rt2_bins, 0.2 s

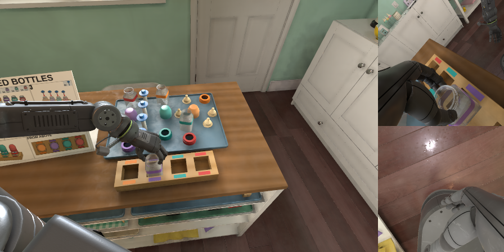R 181 -242 402, 47 68 -56, -40 -40 -83, 81, tips 13 -10 103, 18 89 104, 3 90 105, -11 90 102, -24 88 86. L 371 255 859, 0 0 -100, -31 95 -1, 36, tips 13 -13 104, 20 -62 105, 5 -62 105, -8 -35 47, -18 -35 42. Base. Head 22 48. Camera 124 30 1365, 62 25 -74, 38 -93 0

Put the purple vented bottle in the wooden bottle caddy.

0 128 128 128 128 128 128 0 128 128 128 128 128 128 128 128 128 128 128 128 128 128 128 128 128 128 128 128 128 147 127 144 131 129 121 129 128 121 130 128 128 128 128 128 128 128 128 128 128 128
